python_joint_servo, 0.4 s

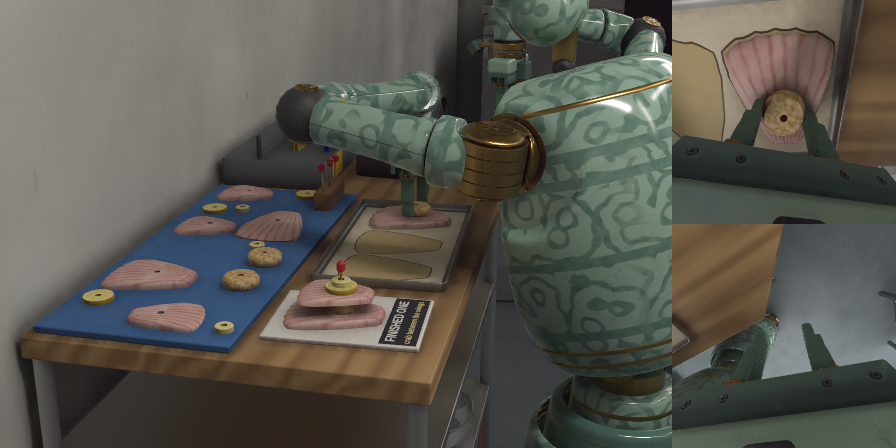R joints 139 66 -99 119 -113 126 -1, 450 -301 147, 0 0 -100, 20 -98 0, 44. L joints 116 20 -94 116 130 -104 140, 429 32 32, -1 0 -100, 20 -98 0, 48. Torso joints 159. Base. Camera -657 1432 601, 64 -70 -32, -74 -67 -1
right.servo_j([2.429, 1.147, -1.726, 2.082, -1.978, 2.191, -0.018])
right.gripper.move(0.044)
left.servo_j([2.033, 0.349, -1.632, 2.030, 2.265, -1.809, 2.440])
left.gripper.move(0.048)
torso.move(0.159)
base.move(0.000, 0.000, 0.000)

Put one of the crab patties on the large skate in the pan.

left.servo_j([2.032, 0.351, -1.633, 2.038, 2.255, -1.806, 2.444])
left.gripper.move(0.066)
